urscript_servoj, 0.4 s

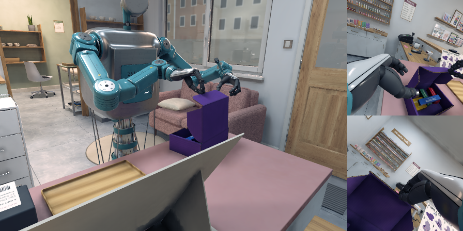R joints 63 17 -76 119 -19 -95 73, 527 -7 1045, 68 3 -73, 73 2 68, 0, tips 15 42 124, 21 51 125, 4 52 125. L joints 26 46 -11 108 83 -52 40, 521 202 1016, 2 -87 -50, -100 -2 0, 52, tips 15 -13 124, 21 -80 125, 5 -81 125. Torso joints 306. Base. Camera 1012 -741 1223, -62 72 -31, 76 65 2
servoj([1.0967, 0.2885, -1.3195, 2.0854, -0.3298, -1.6642, 1.2758]) # right
rq_move(255) # right
set_thumb([0.015, 0.042, 0.124]) # right
set_index([0.021, 0.051, 0.125]) # right
set_middle([0.004, 0.052, 0.125]) # right
servoj([0.4537, 0.8008, -0.1929, 1.8770, 1.4405, -0.9110, 0.6971]) # left
rq_move(116) # left
set_thumb([0.015, -0.013, 0.124]) # left
set_index([0.021, -0.080, 0.125]) # left
set_middle([0.005, -0.081, 0.125]) # left
set_torso([0.306])
set_base([0.000, 0.000, 0.0000])

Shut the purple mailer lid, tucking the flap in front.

servoj([0.9860, 0.3182, -1.5371, 1.8765, -0.8160, -1.5065, 1.5667]) # right
set_thumb([0.016, 0.046, 0.123]) # right
set_index([0.021, 0.048, 0.124]) # right
set_middle([0.004, 0.050, 0.124]) # right
servoj([0.4575, 0.8012, -0.1934, 1.8769, 1.4401, -0.9130, 0.6992]) # left
set_base([0.000, 0.000, -0.0002])
